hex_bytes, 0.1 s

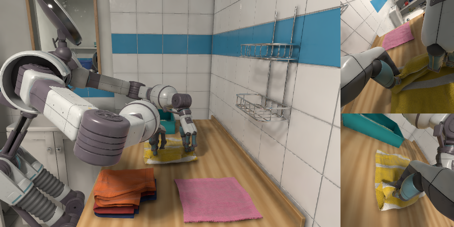R -62 489 1099, 1 100 0, 43 0 90, 0, tips 22 42 154, 29 62 154, 5 62 153. L 90 491 1128, 0 100 0, -41 0 91, 2, tips 18 -40 154, 26 -61 154, 6 -63 154. Base. Camera 543, 0 26 96, 100 -1 0

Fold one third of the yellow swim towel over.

81581B82C800800800FFF8008008008008008008008008007F682881C800800800FFF800800800800800800800800800800800800
